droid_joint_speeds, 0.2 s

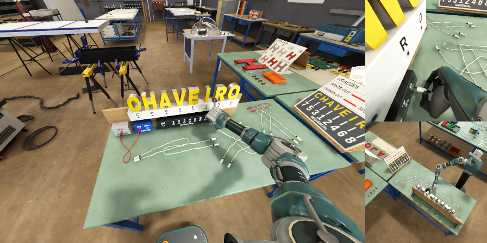R joints 49 44 -59 75 29 -74 141, 665 -337 49, 53 21 -82, -8 -95 -30, 1, tips 17 34 107, 19 55 109, 7 44 65, -10 42 58, -22 41 53. Torso joints 765. Base. Head -11 46. Camera 133 -21 668, 68 -14 -72, -20 -98 0

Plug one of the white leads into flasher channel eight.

[0.04, -0.06, 0.00, -0.12, 0.00, 0.03, -0.05, 1.00, 0.000, 0.000, 0.000, 0.000, 0.000, 0.000, 0.000, 0.000, 0.000, 0.000, 0.000, 0.000, 0.000, 0.000, 0.000, 0.000, 0.000, 0.000, 0.00, 0.00, 0.00]
